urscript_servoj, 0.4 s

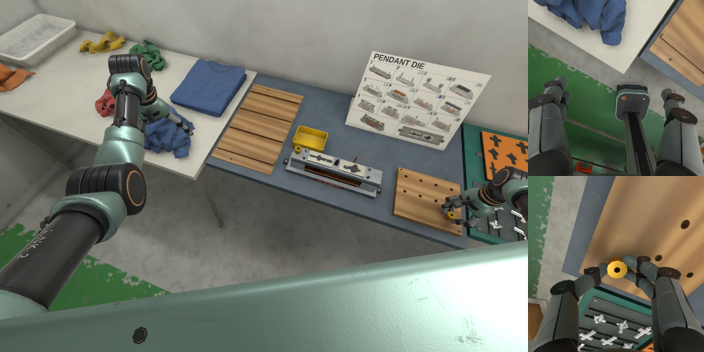R joints 0 54 46 62 -66 -39, 312 -691 46, 0 0 -100, 100 3 0, 19, tips 0 -19 145, 12 17 146, -12 17 147. L joints 51 0 48 0 -99 90, 657 237 219, 0 0 -100, 0 -100 0, 126, tips 0 75 145, 12 -74 147, -12 -74 147. Torso joints 863. Base. Camera 120 -12 807, 50 -7 -87, -14 -99 0
servoj([0.0041, 0.9401, 0.8091, 1.0829, -1.1522, -0.6850]) # right
rq_move(217) # right
set_thumb([0.000, -0.019, 0.145]) # right
set_index([0.012, 0.017, 0.146]) # right
set_middle([-0.012, 0.017, 0.147]) # right
servoj([0.8918, 0.0009, 0.8393, 0.0002, -1.7308, 1.5704]) # left
rq_move(0) # left
set_thumb([0.000, 0.075, 0.145]) # left
set_index([0.012, -0.074, 0.147]) # left
set_middle([-0.012, -0.074, 0.147]) # left
set_torso([0.863])
set_base([0.000, 0.000, 0.0000])

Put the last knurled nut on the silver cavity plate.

servoj([-0.0555, 0.9735, 0.9213, 1.1068, -1.1754, -0.6630]) # right
rq_move(247) # right
set_thumb([0.000, -0.010, 0.142]) # right
set_index([0.012, 0.011, 0.144]) # right
set_middle([-0.012, 0.010, 0.144]) # right
servoj([0.8903, 0.0015, 0.8422, 0.0009, -1.7318, 1.5701]) # left
set_base([0.000, 0.000, 0.0001])
